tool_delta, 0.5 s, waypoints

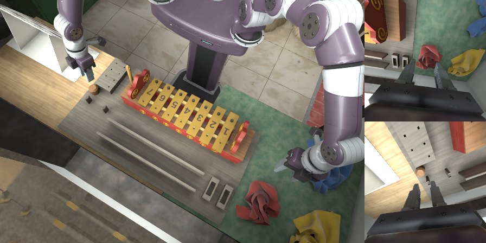R -339 741 468, -10 99 -12, 73 -1 -68, 28. L 362 669 89, -5 99 -8, 87 1 -49, 50. Base. Camera 1675, 4 93 35, 100 -5 0

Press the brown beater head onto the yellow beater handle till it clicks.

R503483566502501504500 L500500500 B500500500
